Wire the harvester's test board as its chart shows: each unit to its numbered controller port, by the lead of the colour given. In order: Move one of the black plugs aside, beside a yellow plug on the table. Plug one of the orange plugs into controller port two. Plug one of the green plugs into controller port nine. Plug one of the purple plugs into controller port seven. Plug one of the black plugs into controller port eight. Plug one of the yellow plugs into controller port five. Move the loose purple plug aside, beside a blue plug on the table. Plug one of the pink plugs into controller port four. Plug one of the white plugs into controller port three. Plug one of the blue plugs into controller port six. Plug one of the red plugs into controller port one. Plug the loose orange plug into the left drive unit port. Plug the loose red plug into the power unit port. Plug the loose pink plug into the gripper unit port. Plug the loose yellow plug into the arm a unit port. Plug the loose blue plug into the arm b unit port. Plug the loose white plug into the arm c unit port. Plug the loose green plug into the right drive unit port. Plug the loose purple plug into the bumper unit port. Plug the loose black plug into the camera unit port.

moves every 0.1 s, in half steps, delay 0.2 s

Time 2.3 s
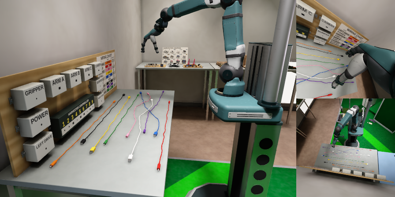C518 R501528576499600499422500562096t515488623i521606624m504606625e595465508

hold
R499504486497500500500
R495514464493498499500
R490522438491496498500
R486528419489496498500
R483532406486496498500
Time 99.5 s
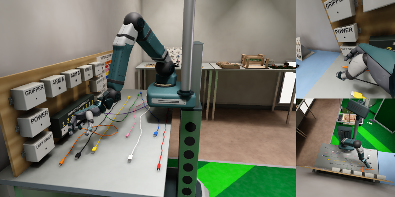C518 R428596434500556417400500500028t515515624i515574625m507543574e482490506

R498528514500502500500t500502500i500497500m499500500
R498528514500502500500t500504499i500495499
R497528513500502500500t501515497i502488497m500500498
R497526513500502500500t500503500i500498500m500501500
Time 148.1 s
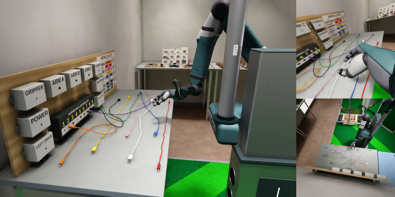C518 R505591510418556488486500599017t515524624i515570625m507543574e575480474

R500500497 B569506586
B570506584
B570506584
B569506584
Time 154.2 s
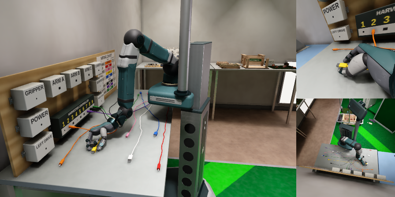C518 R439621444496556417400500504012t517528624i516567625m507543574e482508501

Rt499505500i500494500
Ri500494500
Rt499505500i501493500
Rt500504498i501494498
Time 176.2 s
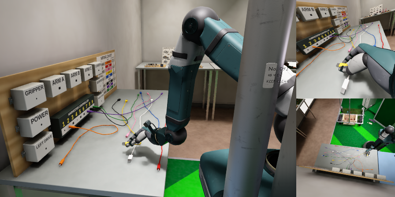C518 R479610437417556503504500600004t516533625i516559626m506545564e535497395

R532500528502510501500 B501500520
R530500526501508498500 B501500519
R530500526501508498500 B501500518
R530500526500508500500 B501500517
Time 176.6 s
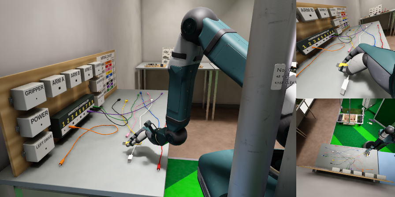C518 R479610438417555504505500600004t516533625i516559626m506545564e534497396

R529500525500508500500 B501500516
R526500522500508500500 B501500515
R524498521500508500500 B501500514
R524500521500508500500 B501500513
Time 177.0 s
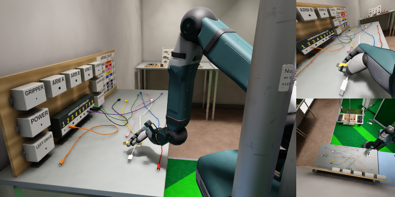C518 R480610438417556504505500600004t516533625i516559626m506545564e534497397

R523500520500506500500 B501500512
R521500518500506500500 B501500512
R518498516500506500500 B501500511
R517500514 B500500509
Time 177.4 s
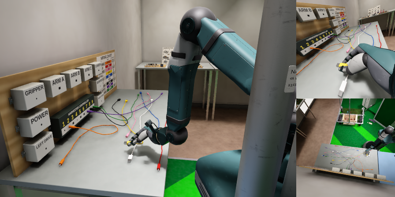C518 R480610439417555505506500600004t516533625i516559626m506545564e534497398

R517500514501504498500 B500500508
R518500513500504500500 B500500507
R514500512500504500500t502508497i501493498 B501500506
R512500510500504500500 B501500505
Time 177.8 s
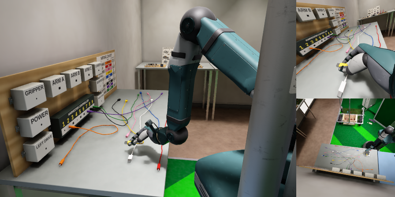C518 R481610440417556506507500600004t516533625i516559626m506545564e534497398

R511500509 B500500504
R508498507500502500500
R506498505500502500500 B500500501
R506500505
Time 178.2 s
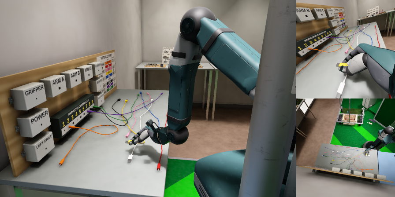C518 R482610441417556507508500600004t517533624i516560626m506545564e534497399

hold
R503500503
hold
hold
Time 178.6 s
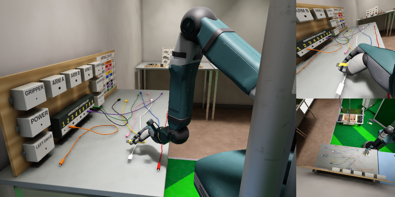C518 R482610441417556507509500600004t517533624i516560626m506545564e534497399

R500500500500500500500t500507499
hold
hold
hold
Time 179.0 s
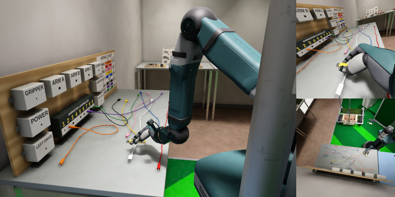C518 R483610441417556507509500600004t517533624i516560626m506545564e535497399

hold
hold
B505500505
B514500514
B519500519
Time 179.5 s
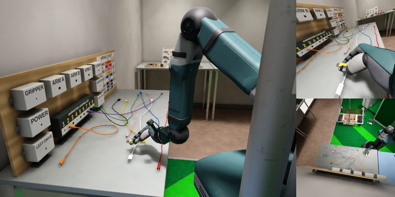C518 R483610441417556507509500600004t517533625i516560626m506545564e535497399

B514500514
Rt499508498
hold
hold
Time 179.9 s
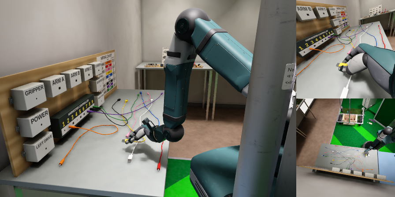C518 R477611444417556504505500600004t517533625i516560626m506545564e531497403

hold
hold
hold
hold
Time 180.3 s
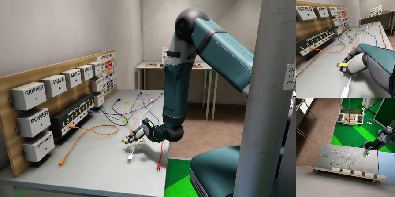C518 R477610443417556504505500600004t516533625i516560626m506545564e531497403

hold
R490494521500502503500
R479490543500504503500
R469486563500506506500
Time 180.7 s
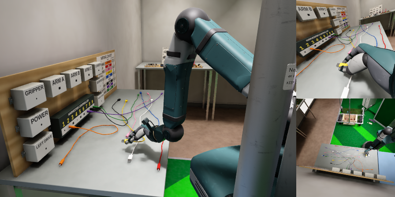C518 R477610444417556504505500600004t516533625i516560626m506545564e531497403

R463482576502508507500t501508497i501492497
R459480584502508507500
R458480588501508508500t501510497i502490497
R458480591501508508500t501511497i502489497m500500499
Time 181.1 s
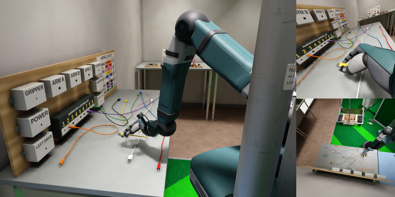C518 R471607456415552508509500600004t516533625i516560626m506545564e531498405

R458480591502508507500t501513496i502488496
R457480590502506507500t501514495i502486495
R455482585502506507500t501515495i502485495
R443490575500502506500
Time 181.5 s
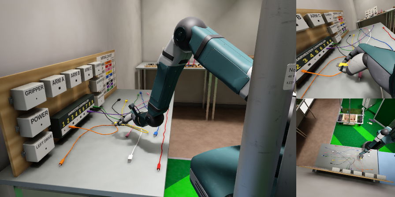C518 R461603475413547512514500599003t516534624i516560626m506545563e531503409

R428500562500498503500
R415510546500496503500
R410514536502494501500
R409518529500492500500
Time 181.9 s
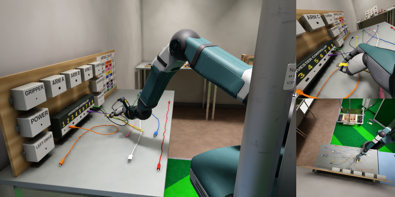C518 R447601490411544513515500599003t516534624i516559626m506545563e528512413

R414520526500494500500
R428520519500494500500
R447518512
R472512508502498501500
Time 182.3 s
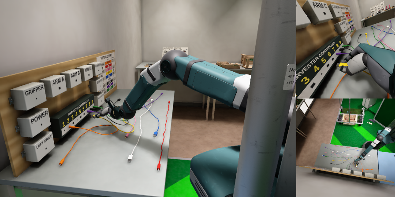C518 R428604497410543509510500599003t516534624i516559626m506545563e521528415

hold
Rt500513496i502487495
Rt500508498i501491497
Rt500507498i501493498
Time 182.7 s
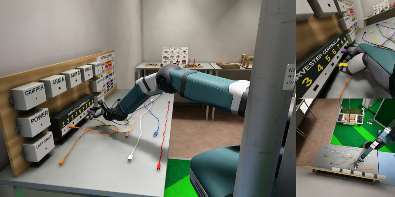C518 R420607499410543507508500600003t516534624i516559626m506545563e518537415

R497498500m500500501
R483498501
R470500504500498503500
R472502502
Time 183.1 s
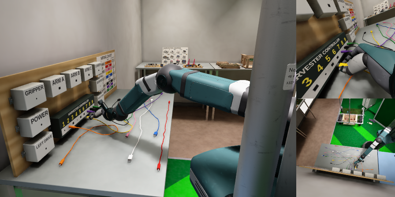C518 R420607499410543507508500600004t516533624i516560626m506545563e518539415

R482500503t500508498i501492498
R492500503500500500500t500507498
R496500505
R497502503t502508498i502490497
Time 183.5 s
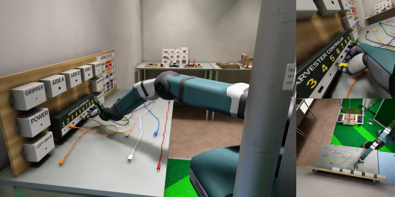C518 R415607499410542506507500600004t516533624i515560626m506545564e517544415

R497502503t502510497i502489496
R496500502t503511497i502487496m500500499
R493498499t503513496i502486495
Rt503514496i502485495
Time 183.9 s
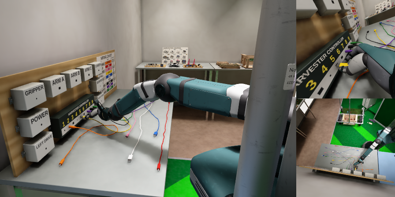C518 R414607500410542506507500600003t515534624i516560626m506545564e517545415

R494498498i503484494
Rt504514496
hold
hold
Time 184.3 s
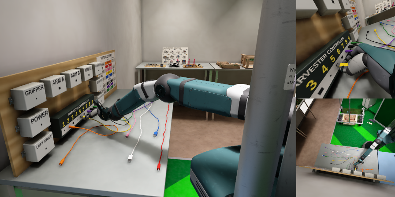C518 R414607500410542506507500600003t514535624i515560626m506545563e517545415

R494498495
R492498493500498500500
R493496496
R493496499
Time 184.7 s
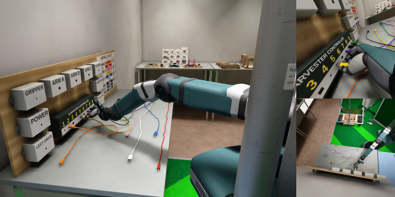C518 R414607500410542506507500600002t514535624i516560626m506545563e517545414

R494498500500500500500
R495500503t505512496
R495502503
R496504505
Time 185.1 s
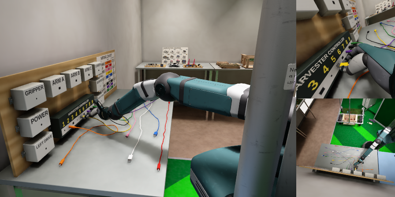C518 R414606500410542506507500600002t514536624i516561626m506545563e517544414

R496506502502500501500
R496506499
R495504496
R494500495
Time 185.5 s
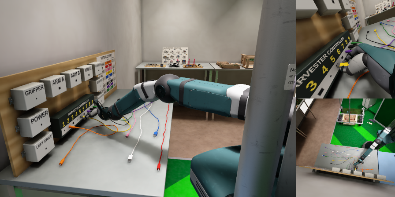C518 R414607500410542506507500600002t514535624i516560626m506545563e517546415

R494496495t506513496
R494494495
R494494498
R493498502
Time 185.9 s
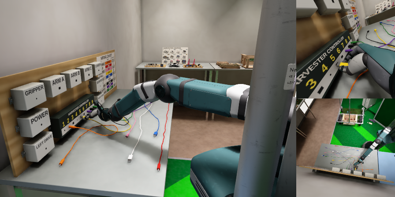C518 R414608500409542506507500600002t516535624i516560626m506545563e517545415

hold
R494500500
hold
hold
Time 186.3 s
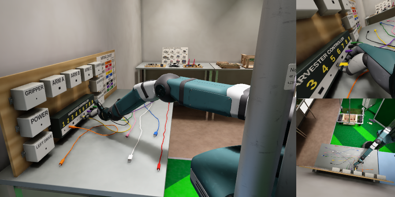C518 R414607500409542506507500600002t517535624i516560626m506545563e517545415

R497500500
R499498502
hold
R497498503
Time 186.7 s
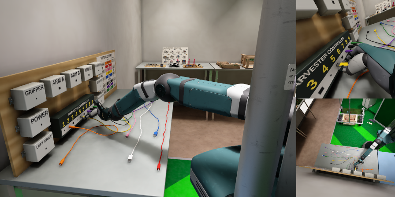C518 R414607500409542506507500600002t517535624i516560626m506545563e517545415

hold
R496500502
R493500502
R493500502
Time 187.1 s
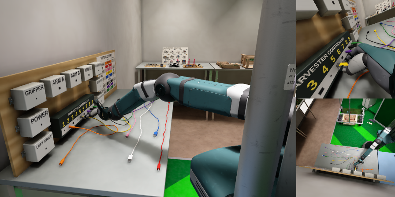C518 R414607500410542506507500600003t517535624i516560626m506545563e517545415

R492500501
hold
hold
R494500500
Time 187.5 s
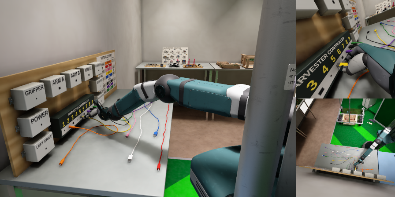C518 R414607500409542506507500600003t517534624i516559625m506545563e517546415

hold
hold
R496498499499498492500t503515495
R494496498499496483500
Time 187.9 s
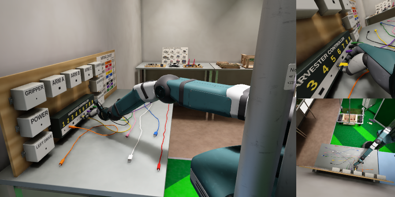C518 R414607500409542506507500600003t517534624i516559625m506545563e517546415

R494494498500494482500i502484494
R493496496500494484500t503516495
R493498496
R490500496498498496500
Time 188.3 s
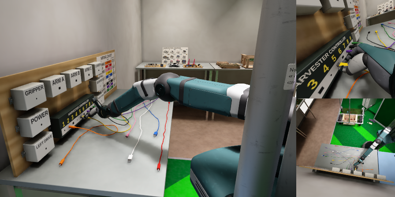C518 R414607500414550504504500600003t517534624i516559625m506545563e517544414

R488500495
R490502496
R490502496
R490502496
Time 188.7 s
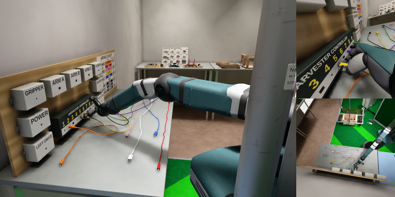C518 R413606500416554502503500600003t517534624i516559625m506545563e516545414

R490502496
R490502496
R488502495
hold
